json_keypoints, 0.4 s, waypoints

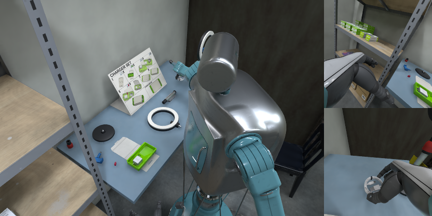R -57 -779 70, 19 -46 -87, -95 -30 -5, 36, tips 16 12 124, 15 83 125, 6 44 64. L 372 151 126, 9 -87 -49, -99 -12 1, 96, tips 15 12 123, 21 -106 124, 4 -106 125. Base. Camera 391 576 1037, -16 -73 -67, -97 23 -1
{"right": {"points": [-80.1, -723.7, 174.1, -30.2, -770.7, 71.7, -83.8, -787.9, 69.0], "thumb": [15.6, 11.9, 124.3], "index": [14.8, 82.8, 125.1], "middle": [6.4, 43.6, 63.9]}, "left": {"points": [360.7, 255.5, 184.1, 314.3, 144.7, 126.4, 429.5, 158.1, 124.7], "thumb": [15.2, 12.0, 123.1], "index": [21.2, -105.7, 124.2], "middle": [4.1, -106.2, 125.3]}, "base": [0.0, 0.0, 0.000]}

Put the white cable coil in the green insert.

{"right": {"points": [-24.9, -652.3, 175.3, 52.2, -690.4, 89.2, 22.5, -719.2, 85.4], "thumb": [16.2, 22.5, 123.4], "index": [16.4, 72.3, 124.7], "middle": [6.4, 44.7, 63.2]}, "left": {"points": [361.0, 255.6, 184.1, 314.6, 144.8, 126.5, 429.8, 158.2, 124.7], "thumb": [15.1, 11.9, 123.1], "index": [21.2, -105.6, 124.3], "middle": [4.1, -106.1, 125.3]}}
